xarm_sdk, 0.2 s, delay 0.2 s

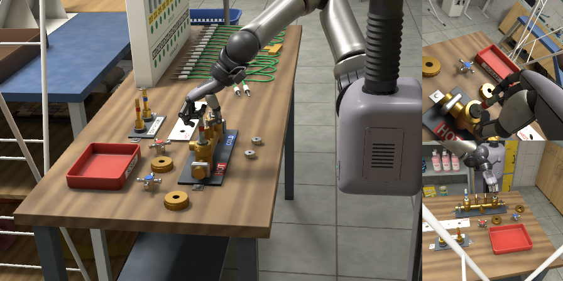R 426 -73 913, -2 21 -98, 100 7 0, 18, tips 13 17 90, 14 58 92, 6 37 62, -8 34 55. Base. Camera 168 1147 1495, 17 -88 -44, -99 -16 -6
arm.set_servo_cartesian([426.0, -72.5, 913.4, -180.0, -12.0, 94.0])
arm.set_gripper_position(193)
arm.move_thumb(13.4, 16.8, 90.5)
arm.move_index(14.0, 58.5, 91.8)
arm.move_middle(5.5, 36.8, 62.2)
arm.move_ring(-8.2, 34.0, 55.4)
base.move(0.0, 0.0, 0.0)

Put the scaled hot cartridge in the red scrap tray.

arm.set_servo_cartesian([426.4, -72.1, 901.9, -180.0, -12.1, 94.0])
arm.set_gripper_position(143)
arm.move_thumb(13.4, 20.3, 90.6)
arm.move_index(13.7, 56.8, 91.9)
arm.move_middle(5.6, 36.8, 62.1)
arm.move_ring(-8.2, 33.9, 54.9)
base.move(-0.1, -0.1, 0.0)
